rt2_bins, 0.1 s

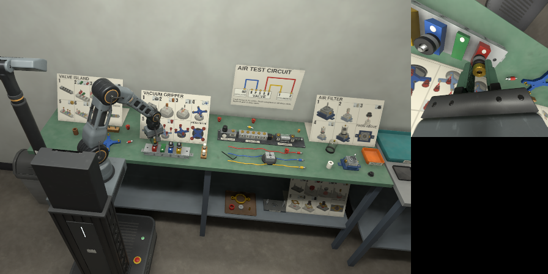R 325 -238 100, 0 0 -100, -60 80 1, 24. Base. Camera -922 -566 1323, 73 2 -68, 8 -100 5

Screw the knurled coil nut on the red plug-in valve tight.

0 128 128 128 127 129 83 217 128 128 128
